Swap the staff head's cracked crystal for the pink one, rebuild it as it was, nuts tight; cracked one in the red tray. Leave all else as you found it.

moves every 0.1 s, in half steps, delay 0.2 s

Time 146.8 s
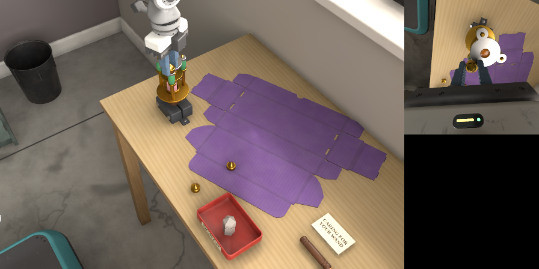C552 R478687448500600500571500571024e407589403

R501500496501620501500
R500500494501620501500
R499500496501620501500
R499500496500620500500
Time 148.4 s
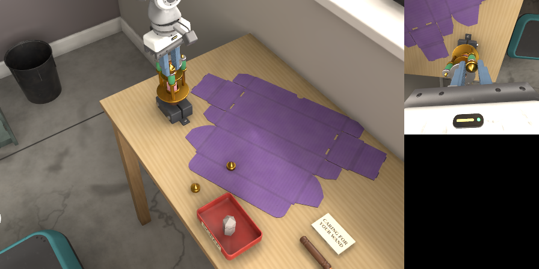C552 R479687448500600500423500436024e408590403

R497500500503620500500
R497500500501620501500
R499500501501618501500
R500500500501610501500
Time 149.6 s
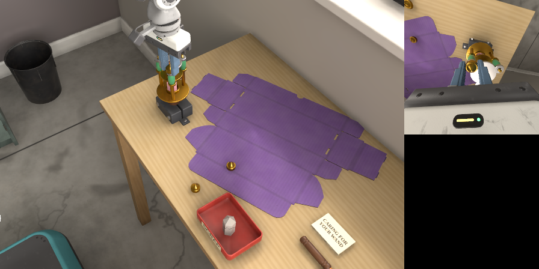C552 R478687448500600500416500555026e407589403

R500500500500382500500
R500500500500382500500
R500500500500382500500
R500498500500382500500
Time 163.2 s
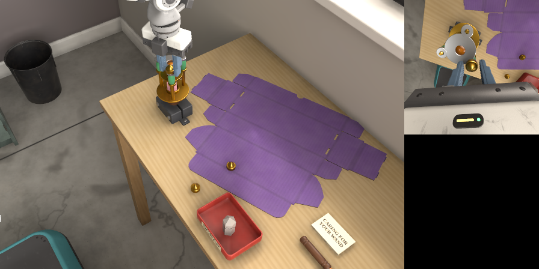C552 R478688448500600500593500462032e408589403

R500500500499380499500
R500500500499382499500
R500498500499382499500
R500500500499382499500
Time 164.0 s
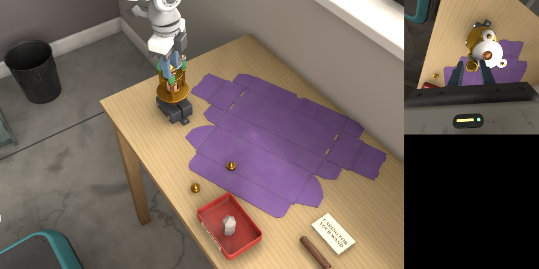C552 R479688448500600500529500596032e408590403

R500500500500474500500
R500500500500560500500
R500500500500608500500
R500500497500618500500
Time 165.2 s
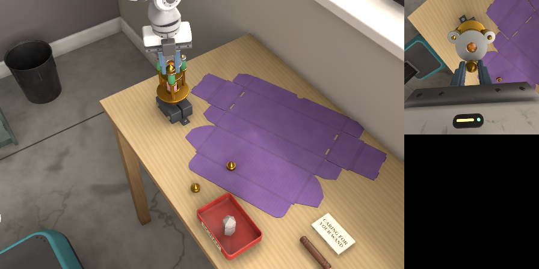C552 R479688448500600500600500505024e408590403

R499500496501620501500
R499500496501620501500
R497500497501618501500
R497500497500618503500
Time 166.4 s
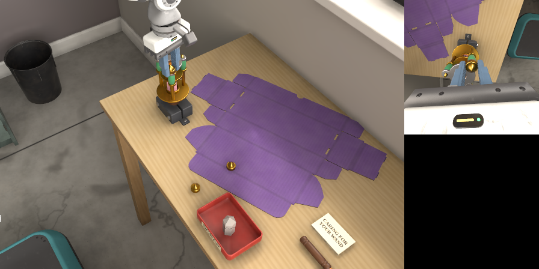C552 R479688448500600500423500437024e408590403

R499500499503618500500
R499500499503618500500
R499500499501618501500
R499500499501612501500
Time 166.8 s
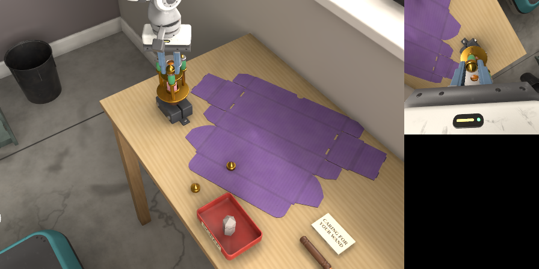C552 R479688448500600500401500514024e408590403

R499500499501572501500
R499500499500530500500
hold
hold
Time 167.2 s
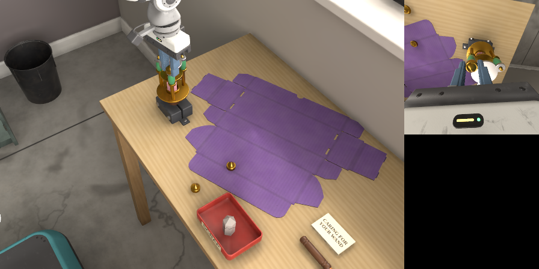C552 R478688448500600500429500570024e408590403

R499500499500454500515
R499500499500408500508
R499500499500382500500
R500500500499380499500
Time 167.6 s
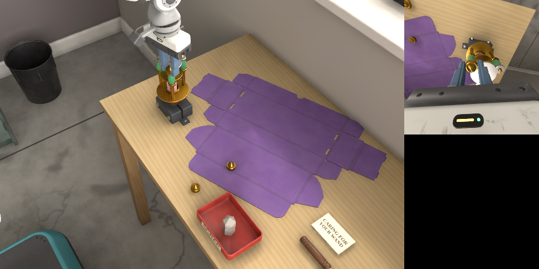C552 R478688448500600500412500548025e408589403

R501498501499382499500
R500500500499382499500
R500500500500382500500
R500500500500382500500
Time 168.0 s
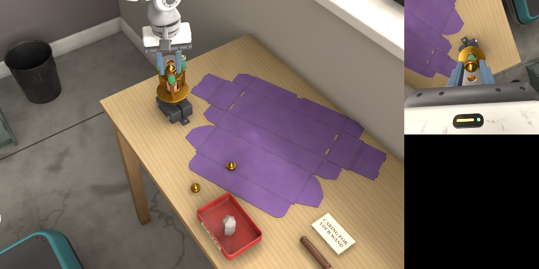C552 R478688448500600500403500476032e408590403

R500500500499384499500
R499498499499384499500
R500498500499384499500
R500500500500382500500
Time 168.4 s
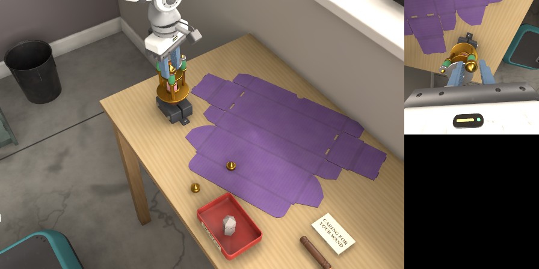C552 R478688448500600500451500413032e408590403

R500500500500382500500
R500500500499384499500
R500500500499384499500
R500500500499382499500
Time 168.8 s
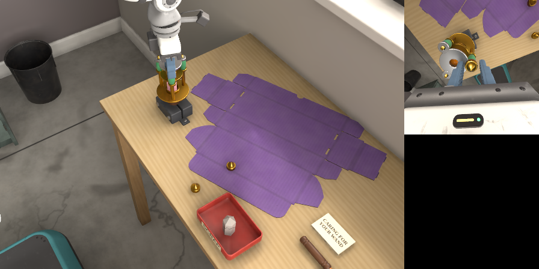C552 R479688448500600501541501409032e408590403

R500500500499382499500
R499500499499384499500
R499500499499384499500
R500500500499384499500
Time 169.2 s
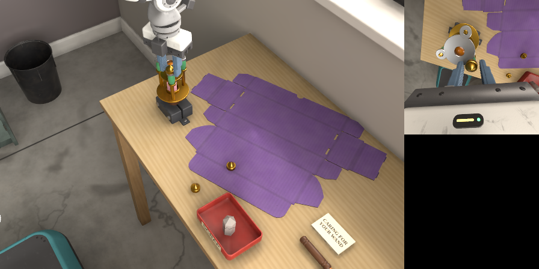C552 R478688448500600500595500468032e408590403

R501500499499382499500
R500498500499382499500
R500498500499382499500
R500500500500398500481
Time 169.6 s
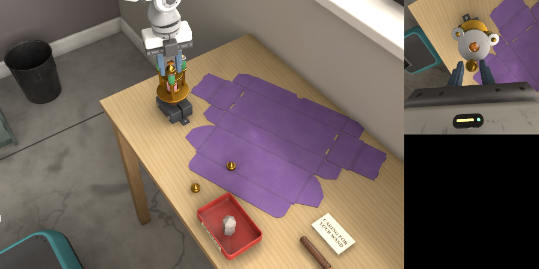C552 R479688448500600500588500548032e408590403

R500500500500476500500
R500500500500560500500
R499498499500608500500
R499498499501620501500
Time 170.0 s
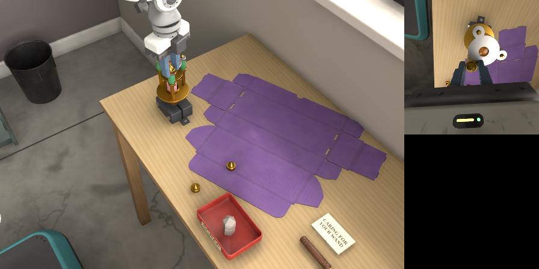C552 R479688448500600500568500573025e408590403

R499498499501620501500
R499498499501620501500
R499498499501618501500
R500500500501614501500
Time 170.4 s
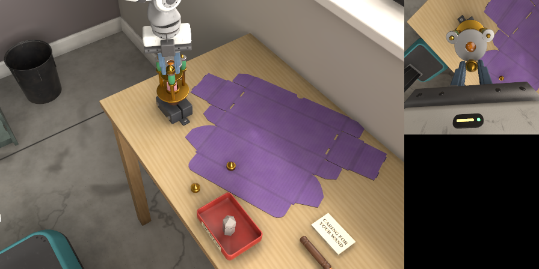C552 R479688448500600500599500489024e408590403

R500500500501588501500
R500500500501560501500
R500500500501544501500
R500500500500540500500
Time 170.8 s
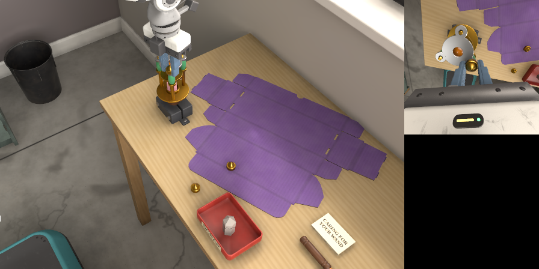C552 R478688448500600500573500432023e408590403

R500500500500540500500
R501500499500544500500
R501500499501570501500
R501500499501600501500
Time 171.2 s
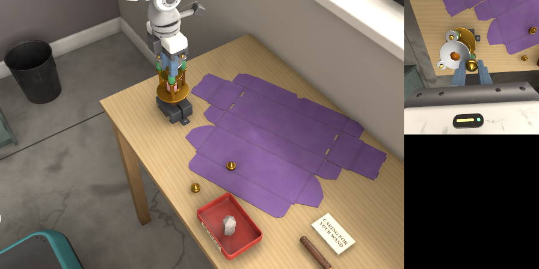C552 R478688448500600500554500416023e408590403

R501500499501616501500
R501500499501614499500
R501500499501594499500
R501500499501572499500
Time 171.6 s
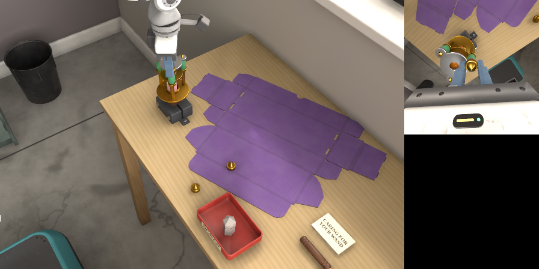C552 R478688448500600500489500401023e408590403

R500500497500560500500
R501500496500558500500
R501500496500558500500
R501500496500556500500
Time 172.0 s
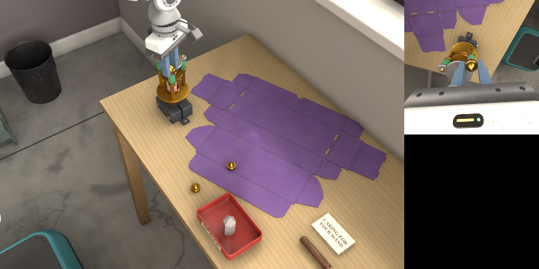C552 R478688448500600500442500419023e408590403

R501500496500544500500
R500500500500492500500
hold
hold
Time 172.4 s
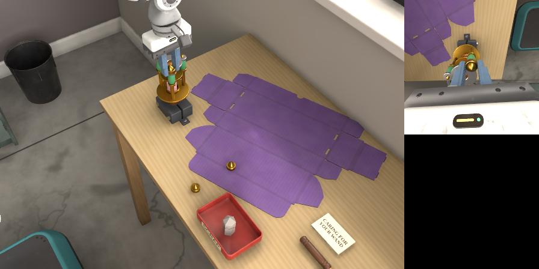C552 R478688448500600500420500441023e408590403

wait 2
R500500500500496500514
R500500500500498500513
R500500500500498500500
hold
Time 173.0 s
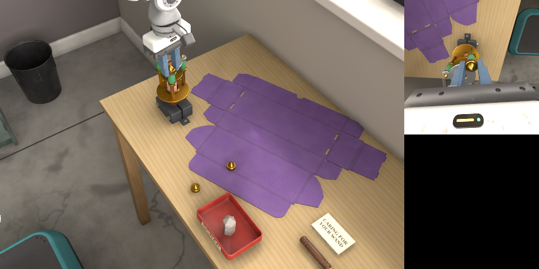C552 R478688448500600500426500433027e408590403

hold
hold
R499482499500484500500
R500460497500470500500
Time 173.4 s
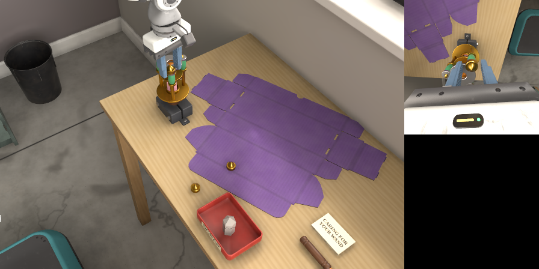C552 R478688448500600500426500432036e408590403

R504434493501462499500
R512426486500462500500
R526442472500462500500
R539472457500464500500
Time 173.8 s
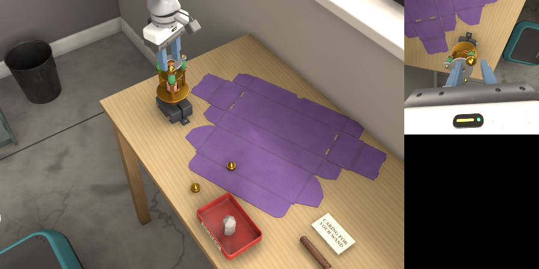C552 R479677447500600500444500417036e405587401

R555510441500464500500
R562538432499462499500
R563562430499462499500
R562570432499464499500
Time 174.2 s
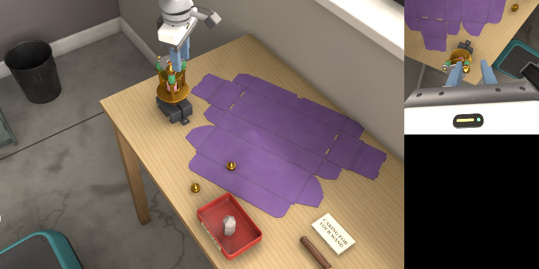C552 R488675438500600500465500406036e408588397

R557574436500464500500
R557580439500462500500
R555582441499462499500
R550586443499462499500
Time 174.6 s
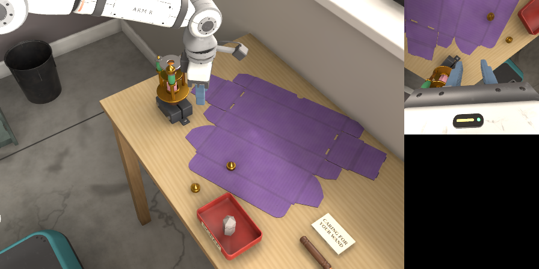C552 R501692423499600501494500400036e421598392

R549586444499464499500
R547590448500466500500
R544588454500478500500
R536584459
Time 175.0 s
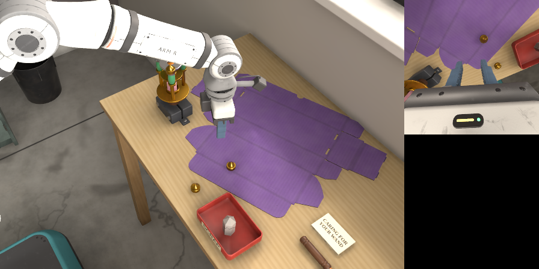C552 R512710412499600500520500402036e432611389

R523566475500498497500
R512546486
R504522496
R501508499
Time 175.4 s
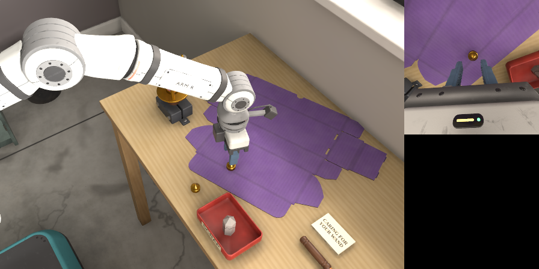C552 R517723406500600500524500403036e437620387

hold
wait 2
R500508500
R503520500
R503530500
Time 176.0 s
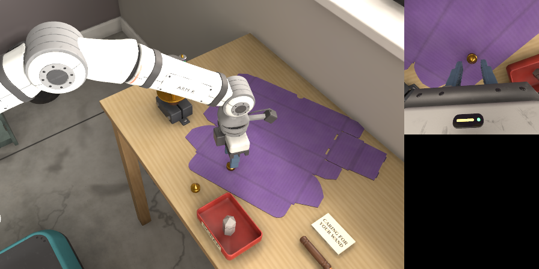C552 R517725406500600500524500403036e438622387

R501532499
R500526500
R500520500
R500516500
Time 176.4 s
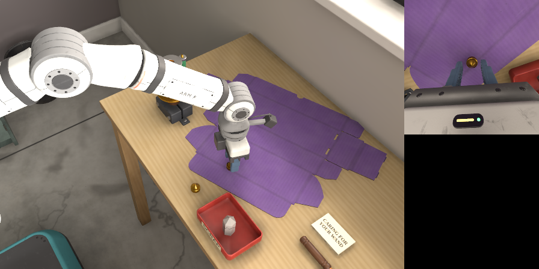C552 R518731406500600500524500403036e440626387

R499512499
hold
hold
R500500500500500500503
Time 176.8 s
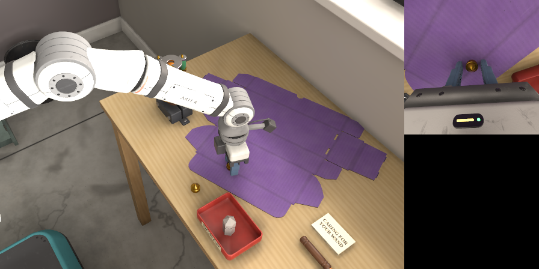C552 R518734406500600500524500403036e440627387

R500500500500500500480
hold
hold
hold
hold
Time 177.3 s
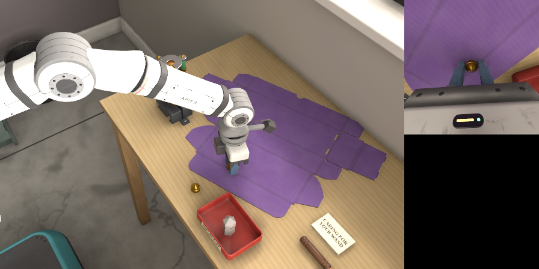C552 R518734406500600500524500403024e440627387

hold
hold
R500500500500500500504
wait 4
R499482501500462500500
R497462506500424500500
R490436518499402499500
R478424535499402499500
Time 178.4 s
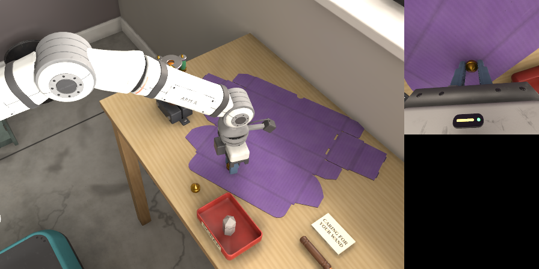C552 R518732406500600500540500408024e439625387

R470416552499402499500
R462418562499402501500
R459422570499402501500
R459426573500402500500
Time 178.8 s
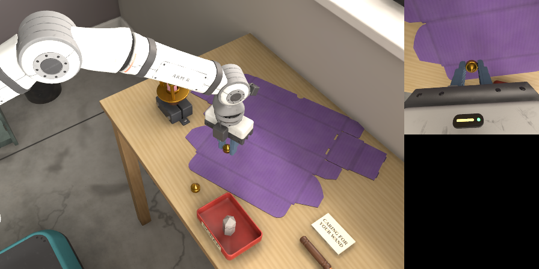C552 R514719412501600500585499447024e435616390

R455428574500402500500
R455430574500402500500
R454434579499402501500
R455438580499402501500
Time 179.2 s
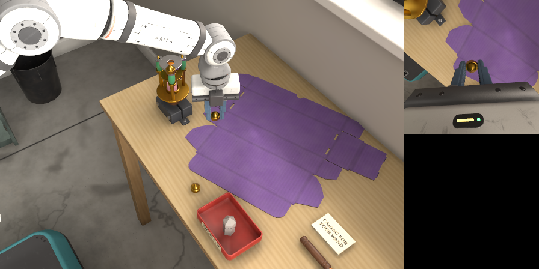C552 R506704427500600500599499514024e427606396

R454440581500402500500
R451440581500402500500
R451446581500402500500
R455454580500402500500
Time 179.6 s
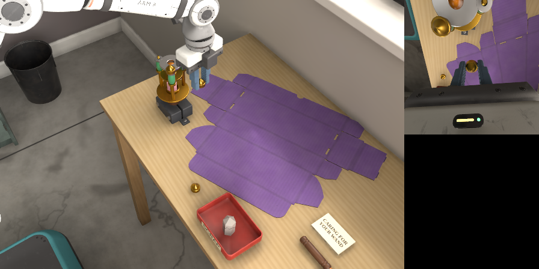C552 R495689445500600500560500580024e417599404

R461474566500402500500
R471492548500406500500
R484512527500422500500
R494524511500442500500
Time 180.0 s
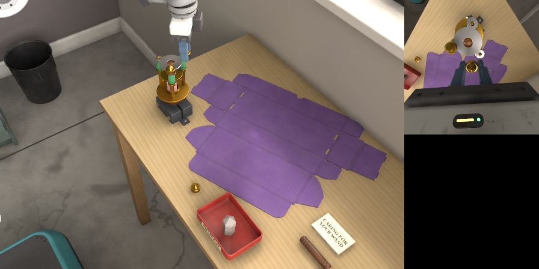C552 R487682458500600500504500600024e413598409

R499520501500468500500
hold
hold
hold
